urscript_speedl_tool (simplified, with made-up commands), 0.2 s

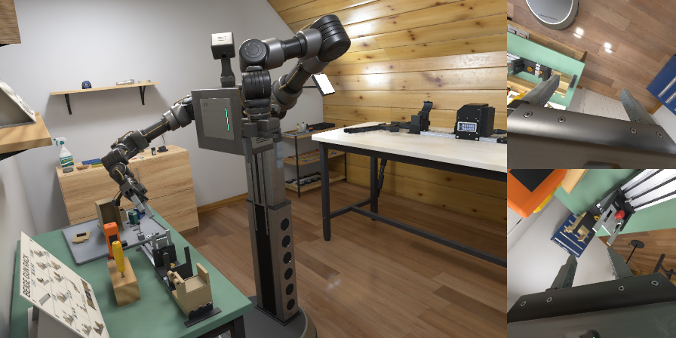R -435 456 1188, 55 55 -63, 16 67 72, 56. L 4 246 952, 0 100 0, 67 0 -75, 110. Base. Camera 1527, -2 27 96, 100 9 0

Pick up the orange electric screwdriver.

right: speedl(in_tool([0.014, -0.112, -0.091, -0.23, 0.47, 1.16]), a=5)
right: rq_move(126)
left: speedl(in_tool([0.000, 0.000, 0.000, 0.00, 0.00, 0.00]), a=5)
left: rq_move(0)
set_base([0.000, 0.000, 0.00])
